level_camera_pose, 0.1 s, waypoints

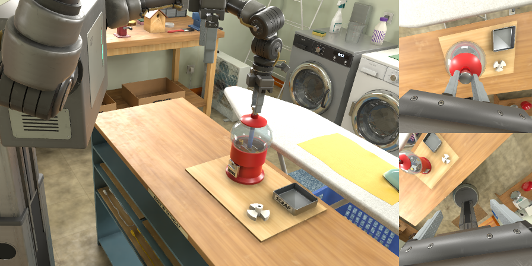R 35 248 824, 0 100 0, 7 0 -100, 110. L 238 544 1186, 0 100 0, 18 0 -98, 28. Base. Camera 828, 4 49 87, 100 -8 0
R509562456500600500507500400110 L559636546500600500518500402028 B500500500

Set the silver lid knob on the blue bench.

L559636546500600500522500402023 B501500500
